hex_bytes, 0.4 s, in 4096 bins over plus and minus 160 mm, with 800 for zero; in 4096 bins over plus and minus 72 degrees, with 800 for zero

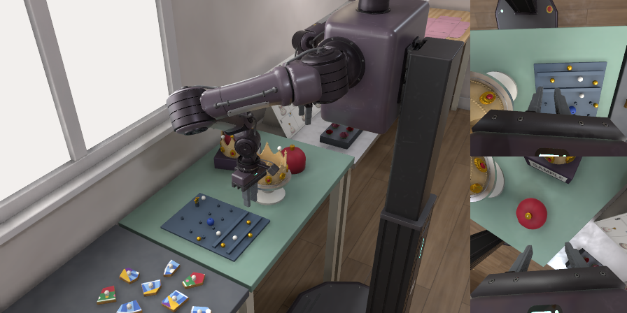R 218 784 1480, 0 100 0, -19 0 98, 66. L 3 866 1102, 0 100 0, -65 0 -76, 22. Base. Camera 966, -3 54 84, 100 5 0

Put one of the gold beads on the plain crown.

8037FE7FF800800800675801885A7F7FB7FE76ACBC800800800
